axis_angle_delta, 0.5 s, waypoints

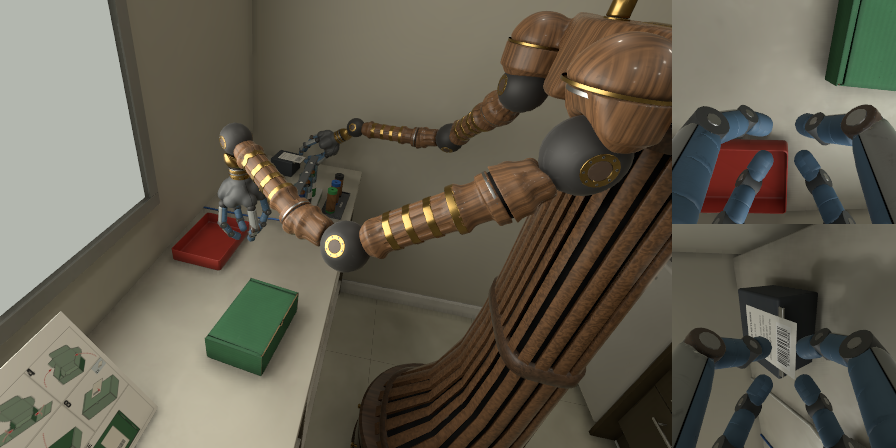R 787 -738 106, 77 -6 -64, -40 74 -54, 41, tips 0 -31 179, 30 0 179, 0 30 179, -31 0 179. L 756 25 180, -9 0 -100, -72 70 6, 40, tips 0 30 179, 29 0 178, 0 -30 179, -29 0 179. Base. Camera 378 875 846, 11 -82 -56, -97 -21 12

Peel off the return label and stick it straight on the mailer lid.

right position: 2.6 -0.2 -1.8; rotation: -0.22 -0.31 -0.93 0.1; gripper: 4.2; thumb: 0.0 0.0 0.0; index: 0.1 0.0 0.0; middle: 0.0 0.1 0.0; ring: 0.0 0.0 0.0
left position: 0.0 0.0 0.0; rotation: 0.09 1.00 -0.01 0.1; gripper: 4.0; thumb: 0.0 0.0 0.0; index: 0.0 0.0 0.0; middle: 0.0 0.0 0.0; ring: 0.0 0.0 0.0
base: 0.0 0.0 0.0
